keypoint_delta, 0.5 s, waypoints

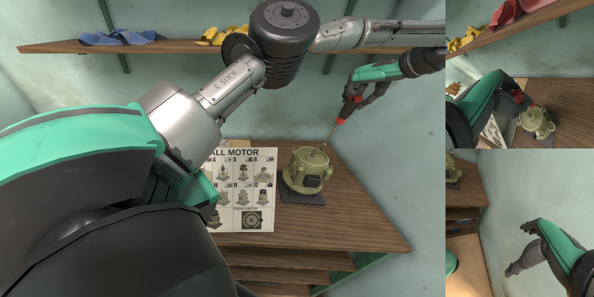R 420 106 -261, 0 100 0, 76 0 66, 96, tips 15 -12 123, 21 106 124, 4 106 125, -13 107 122, -28 104 102. L 382 191 449, 8 97 23, 56 15 -82, 14, tips 14 -26 124, 15 -66 125, 7 -45 63, -10 -43 56, -22 -42 51. Base. Head 57 39. Camera 587, 0 63 77, 100 1 0

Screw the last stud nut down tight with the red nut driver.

R500500500 L497506505489499500521502483t504462483i507538482m500500500r500500500l500500500 B500500500 E500500
